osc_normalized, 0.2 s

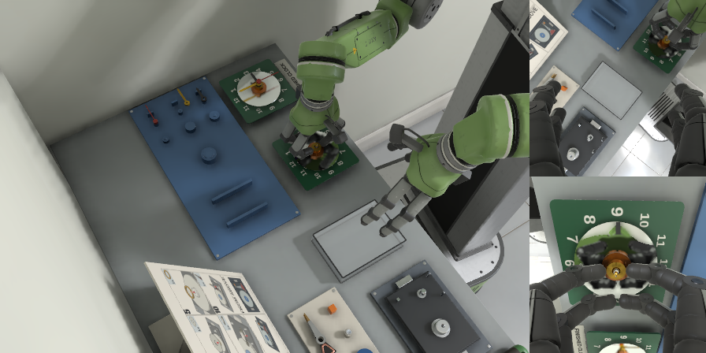R 371 -58 36, 0 0 -100, 98 20 0, 20, tips 18 -19 131, 18 17 131, -18 8 128, -18 -10 128. L 346 164 212, 31 -29 -91, -71 -70 -2, 126, tips 18 74 147, 18 -74 147, -18 -74 147, -18 74 147. Base. Camera 718 499 1054, -20 -45 -87, -92 39 1

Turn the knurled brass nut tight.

[0.041, 0.022, 0.003, 0.002, 0.004, 0.669, 0.60, 0.000, -0.004, 0.000, 0.000, 0.009, 0.000, 0.000, 0.058, 0.012, 0.000, -0.046, 0.012, 0.000, 0.000, 0.000, 0.000, 0.000, 0.000, -1.00, 0.000, 0.000, 0.000, 0.000, 0.000, 0.000, 0.000, 0.000, 0.000, 0.000, 0.000, 0.000, 0.000, 0.000, 0.000]
